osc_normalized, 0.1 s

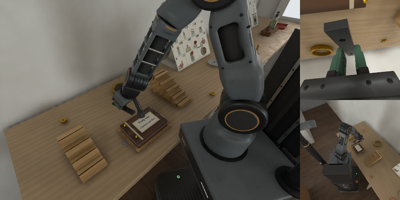R 395 -260 979, 36 -35 -86, 77 64 6, 21. Base. Camera 371 247 1445, -15 -73 -67, -98 21 -1

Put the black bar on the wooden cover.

[-0.023, 0.128, -0.029, -0.037, -0.001, -0.060, 1.00, 0.000, 0.000, 0.000]
